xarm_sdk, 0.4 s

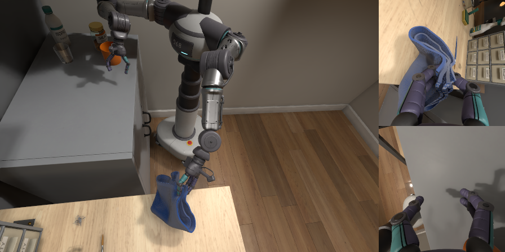R 341 -144 969, 43 20 -88, 54 -84 7, 53, tips 0 -33 96, 8 31 97, -8 32 97. L 543 358 931, 81 12 -57, 56 -40 72, 3, tips 0 11 96, 8 -3 97, -8 -3 98. Camera 676 415 1480, -50 -28 -82, -61 79 10
right.set_servo_cartesian([340.6, -144.1, 968.6, 175.2, -28.0, 34.8])
right.set_gripper_position(541)
right.move_thumb(0.0, -32.7, 96.2)
right.move_index(7.6, 31.3, 96.7)
right.move_middle(-7.6, 31.8, 96.7)
left.set_servo_cartesian([543.5, 358.0, 930.6, 128.2, -22.8, 81.2])
left.set_gripper_position(29)
left.move_thumb(0.0, 11.3, 96.0)
left.move_index(7.6, -2.8, 97.1)
left.move_middle(-7.6, -2.8, 97.6)

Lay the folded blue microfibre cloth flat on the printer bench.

right.set_servo_cartesian([340.5, -144.1, 968.6, 175.2, -28.0, 34.8])
right.set_gripper_position(543)
right.move_thumb(0.0, -33.5, 96.2)
right.move_index(7.6, 31.5, 96.7)
right.move_middle(-7.6, 31.6, 96.4)
left.set_servo_cartesian([530.0, 370.3, 922.5, 125.2, -21.7, 82.4])
left.set_gripper_position(0)
left.move_thumb(0.0, -13.3, 81.0)
left.move_index(7.6, 17.0, 84.4)
left.move_middle(-7.6, 17.9, 84.4)
